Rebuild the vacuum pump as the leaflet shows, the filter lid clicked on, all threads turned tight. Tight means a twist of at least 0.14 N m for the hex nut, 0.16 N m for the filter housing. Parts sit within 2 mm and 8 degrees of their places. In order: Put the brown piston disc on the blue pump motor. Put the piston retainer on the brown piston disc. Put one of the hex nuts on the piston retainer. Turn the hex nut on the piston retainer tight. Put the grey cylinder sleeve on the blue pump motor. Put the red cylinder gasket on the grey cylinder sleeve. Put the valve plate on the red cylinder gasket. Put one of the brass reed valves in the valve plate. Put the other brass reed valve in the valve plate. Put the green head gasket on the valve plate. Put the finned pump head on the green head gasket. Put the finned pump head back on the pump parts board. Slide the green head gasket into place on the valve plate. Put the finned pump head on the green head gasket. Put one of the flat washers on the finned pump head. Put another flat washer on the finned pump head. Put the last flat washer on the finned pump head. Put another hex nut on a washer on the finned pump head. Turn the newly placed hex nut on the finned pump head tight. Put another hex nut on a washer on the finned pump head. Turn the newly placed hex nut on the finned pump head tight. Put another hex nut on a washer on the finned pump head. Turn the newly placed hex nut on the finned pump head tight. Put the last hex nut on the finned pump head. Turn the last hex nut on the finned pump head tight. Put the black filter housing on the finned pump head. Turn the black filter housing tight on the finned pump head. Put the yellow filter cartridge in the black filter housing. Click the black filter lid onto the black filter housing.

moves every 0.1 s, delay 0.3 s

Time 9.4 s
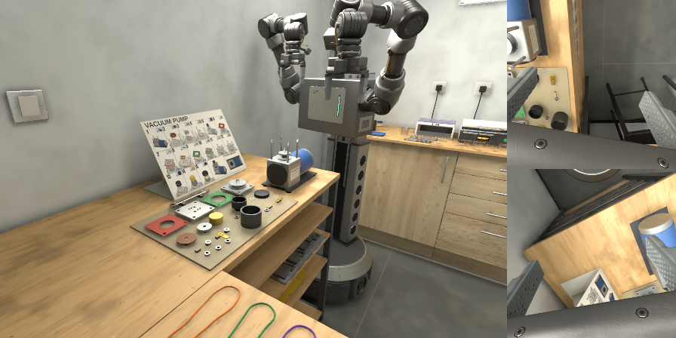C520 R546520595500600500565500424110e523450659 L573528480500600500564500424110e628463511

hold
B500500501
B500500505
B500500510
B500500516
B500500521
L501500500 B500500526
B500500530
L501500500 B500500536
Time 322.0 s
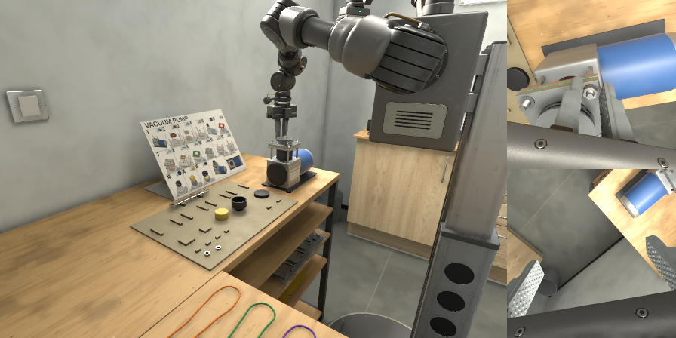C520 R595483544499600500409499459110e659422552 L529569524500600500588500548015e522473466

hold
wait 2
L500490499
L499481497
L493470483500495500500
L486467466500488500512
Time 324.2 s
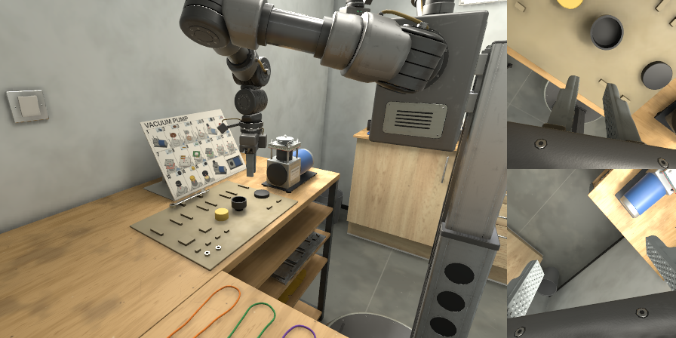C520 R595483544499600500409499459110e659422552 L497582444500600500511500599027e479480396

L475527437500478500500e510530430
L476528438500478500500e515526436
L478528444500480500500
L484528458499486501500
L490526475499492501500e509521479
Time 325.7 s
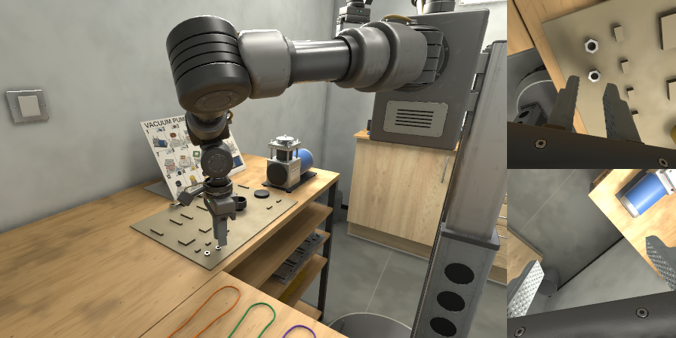C520 R595483544499600500409499459110e659422553 L480607402500600500459500591027e485503352

L500505500500500500481
hold
hold
hold
hold
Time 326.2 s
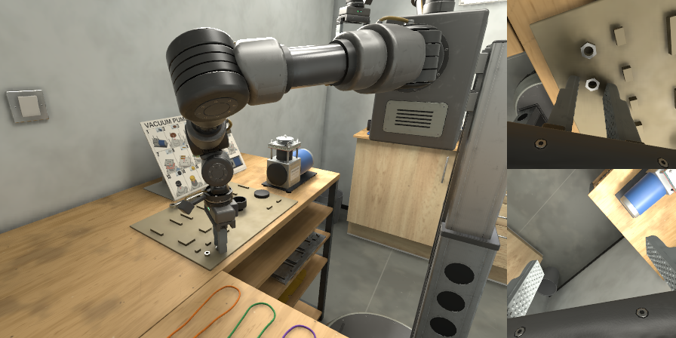C520 R595483544499600500409499459110e659422552 L480611402500600500460500591025e485506353

hold
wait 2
L503489505500498500500
L508478513500495500500
L517471529500490500500
L525470543500484500500e486486535
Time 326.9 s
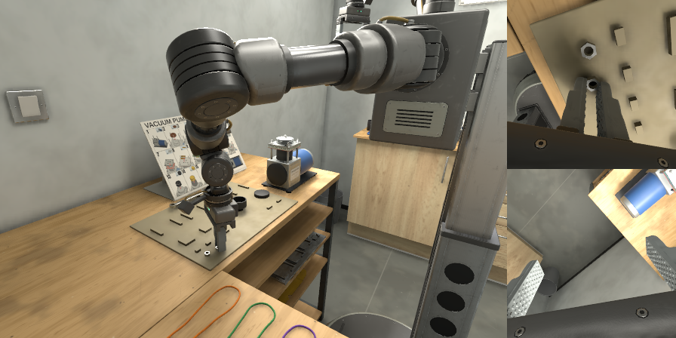C520 R595483544500600500409500459110e659422552 L480610403500600500459500591012e485505353

L529470552500481500500
L530470555500480500500
L531470555500479499500
L531471554500479499500
L532470555500479499500e497474568
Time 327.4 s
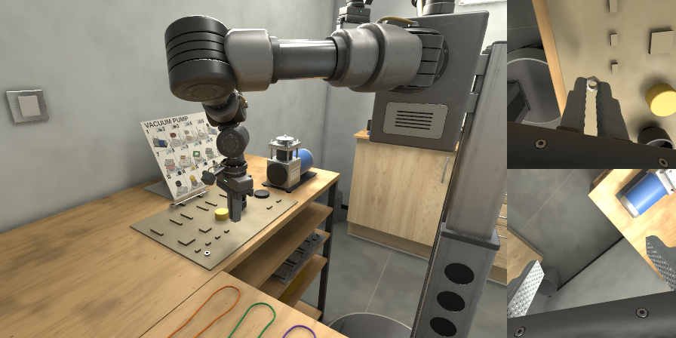C520 R595483544500600500409499459110e659422552 L491596422499600500437499578012e479499370

L532470555500479500500e503465571
L531470555500479500500e509466569
L531471555500479499500e512474561
L531470556500479499500e518473561
L531470554500479500500e524467559
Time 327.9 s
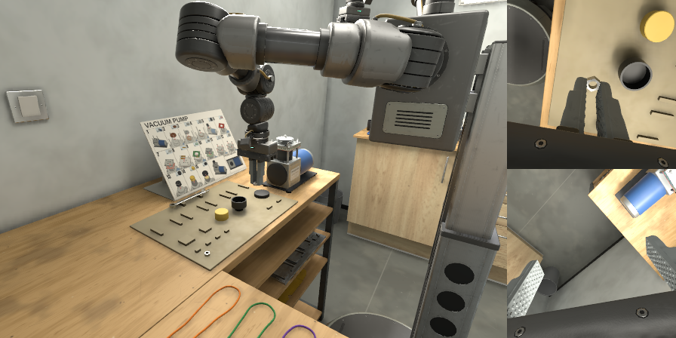C520 R595483544500600500409500459110e658422552 L506581449499600500414499552012e479486402

L531470554500479500500e528469556
L531470554501479500500e529475550
L532472555501479500500e530482547
L531474555501480500500e533486546
L532477557500480500500e536490547
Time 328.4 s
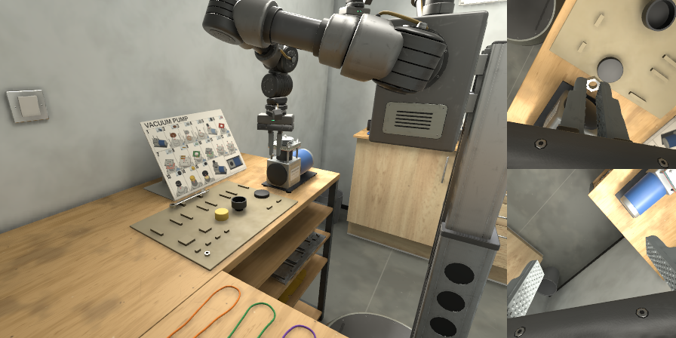C520 R595483544500600500409500459110e658422552 L522567476500600499402500518012e491472431

L532481557500480499500e542487546
L532492555500480500500e545491545
L529503551501481500500e541502541
L521515536501486500500
L510522519501492500500
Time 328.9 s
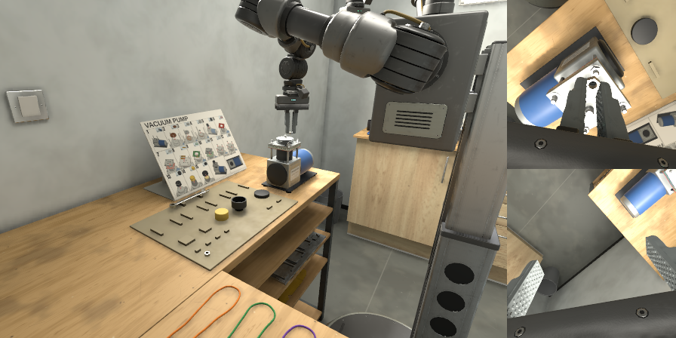C520 R595483544500600500409500459110e658422552 L537557503500600499401500484012e510466453

L501518506
hold
L499501499
hold
hold
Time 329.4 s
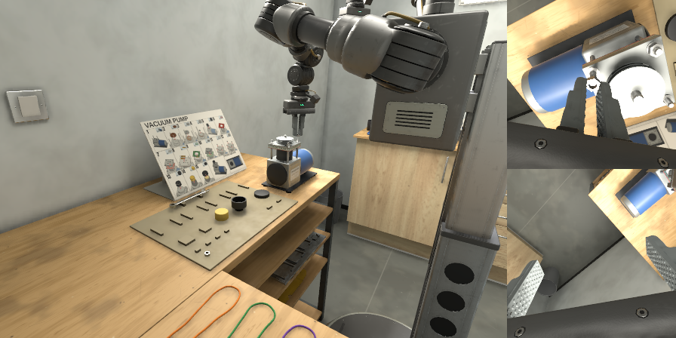C520 R595483544500600500409500459110e659422552 L543564514500600500404500471012e517472463

hold
hold
L499501500
L500502500
L501503500
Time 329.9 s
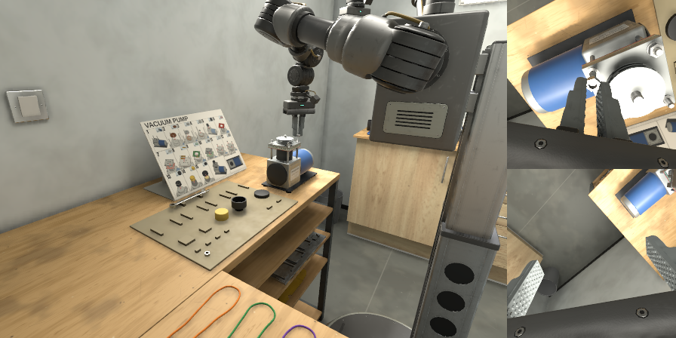C520 R595483544499600500409499459110e659422552 L543564514500600500404500471012e517472462

L501504500
L500505500
L500506500
L500506500
L500505500
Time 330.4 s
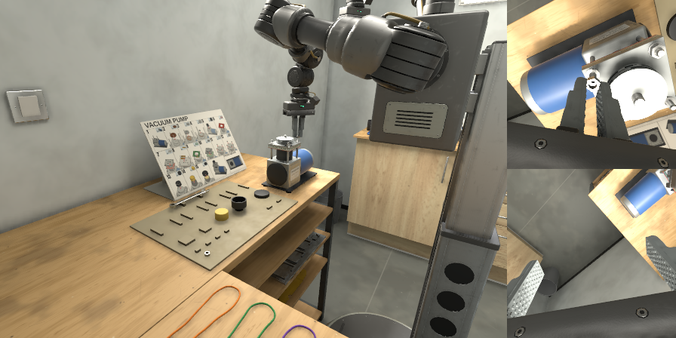C520 R595483544499600500409499459110e659422552 L543565514500600500404500471012e517473463

L500505500
L500504500
L500503500
L500500500
hold
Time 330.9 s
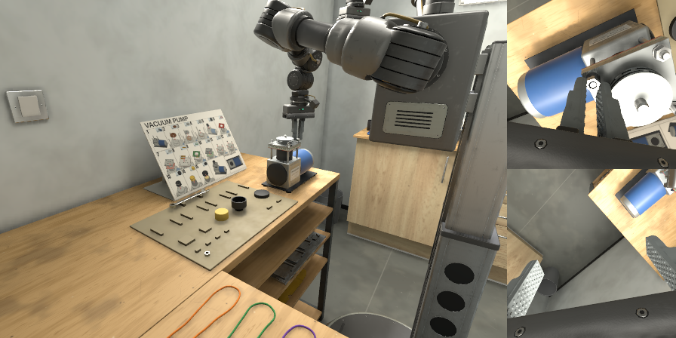C520 R595483544499600500409499459110e659422552 L543568514500600500404500471012e517475463

hold
hold
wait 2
L501500500500523500500
L503500500500546500500
L503500500500559500500e508484500
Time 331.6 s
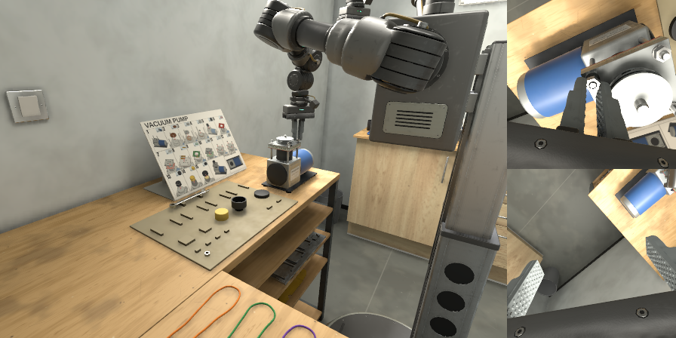C520 R595483544499600500409499459110e659422552 L543568514500600500404500471012e517475463

L503500499500560500500
L503500498500561500500
L502500498500562500500
L502500497500561500500e511484501
L501500497500561500500e508488500
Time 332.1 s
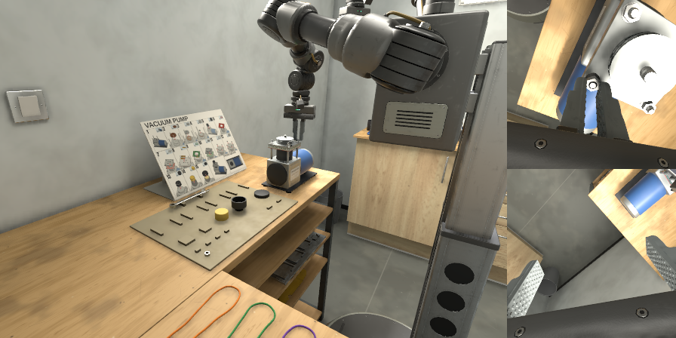C520 R595483544499600500409499459110e659422552 L544568514500600500417500556012e520469464

L501500497500561500500e505493500
L500500497500560500500e499500499
L500500497500561500500
L499500497500561500500e498500499
L498500497500561501500e498500499
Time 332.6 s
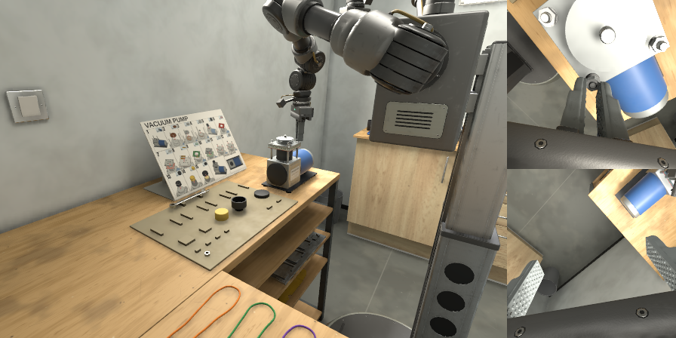C520 R595483544499600500409499459110e659422552 L545568512500600500505500600012e523464463

L498500498500561500500e496502498
L498500498500561500500
L498500499500557500500e498500499
L498500499500538500500
L499500500500517500500
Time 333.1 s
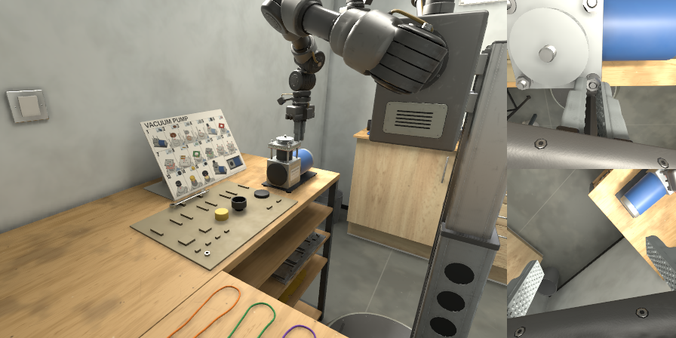C520 R595483544499600500409499459110e659422552 L544568511500600500588500547012e522464463

L500500500
hold
hold
L500500500500500500510
L500500500500500500503
L501498500500486500500
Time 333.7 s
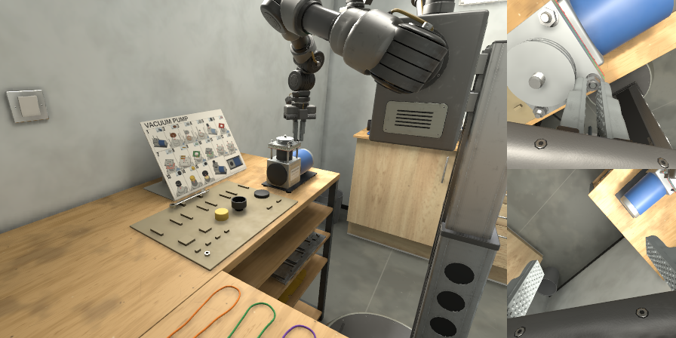C520 R595483544499600500409499459110e659422552 L544568511500600500599500515012e522464463

L503495500500462500500
L504493500500443500500
L504493501501435500500
L503497501500433500500
L502500503500434500500e495515502
L501500504500433500500
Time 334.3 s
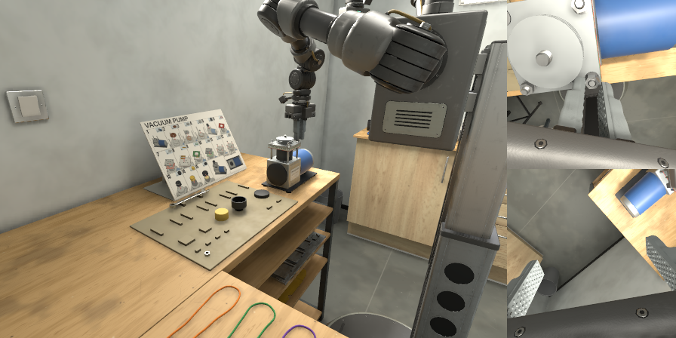C520 R595483544500600500409499459110e659422552 L545566511500600500570500571015e519468462

L500501505500433500500
L499500504500433500500e497513502
L498500503500433500500e501504502
L498500502500434500500e501501501
L497500502500434500500e501500501
